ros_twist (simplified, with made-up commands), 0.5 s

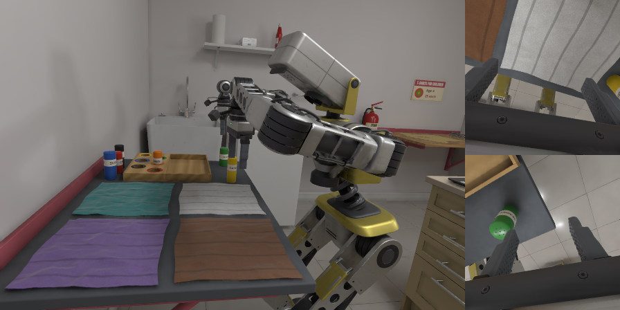R 262 -518 148, -4 1 -100, -34 -94 0, 66. L 341 -17 149, 0 0 -100, 0 -100 0, 110. Base. Camera 581 743 363, -27 -93 -25, -96 27 6

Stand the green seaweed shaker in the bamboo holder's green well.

right_twist: {linear: {x: 0.008, y: 0.079, z: -0.045}, angular: {x: 0.04, y: -0.03, z: 0.26}}
right_gripper: {position: 0.066}
left_twist: {linear: {x: 0.000, y: 0.000, z: 0.000}, angular: {x: 0.00, y: 0.00, z: 0.00}}
left_gripper: {position: 0.110}
cmd_vel: {linear: {x: 0.000, y: 0.000}, angular: {z: 0.000}}
